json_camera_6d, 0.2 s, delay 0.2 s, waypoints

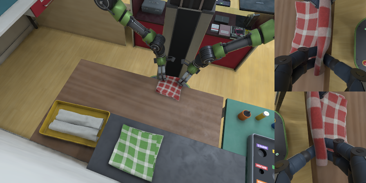R 167 -85 1046, 16 94 31, -27 35 -90, 3, tips 0 -10 143, 12 11 145, -12 9 145. L 269 -56 1026, -54 72 44, 28 -34 90, 2, tips 0 9 144, 12 -9 145, -12 -11 146. Base. Camera 902, -2 -48 -88
{"right": {"position": [0.167, -0.085, 1.046], "rotation": [0.949, -0.056, -0.311, -0.274, 0.346, -0.897], "gripper": 0.003, "thumb": [0.000, -0.010, 0.143], "index": [0.012, 0.011, 0.145], "middle": [-0.012, 0.009, 0.145]}, "left": {"position": [0.269, -0.056, 1.026], "rotation": [-0.797, -0.604, 0.020, 0.279, -0.339, 0.898], "gripper": 0.002, "thumb": [0.000, 0.009, 0.144], "index": [0.012, -0.009, 0.145], "middle": [-0.012, -0.011, 0.146]}, "base": [0.000, 0.000, 0.000]}

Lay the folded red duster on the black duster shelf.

{"right": {"position": [0.166, -0.090, 1.031], "rotation": [0.949, -0.056, -0.311, -0.274, 0.346, -0.897], "gripper": 0.000, "thumb": [0.000, -0.006, 0.142], "index": [0.012, 0.008, 0.144], "middle": [-0.012, 0.006, 0.144]}, "left": {"position": [0.269, -0.060, 1.011], "rotation": [-0.795, -0.607, 0.008, 0.275, -0.349, 0.896], "gripper": 0.000, "thumb": [0.000, -0.008, 0.134], "index": [0.012, 0.005, 0.139], "middle": [-0.012, 0.003, 0.140]}, "base": [0.000, 0.000, 0.000]}
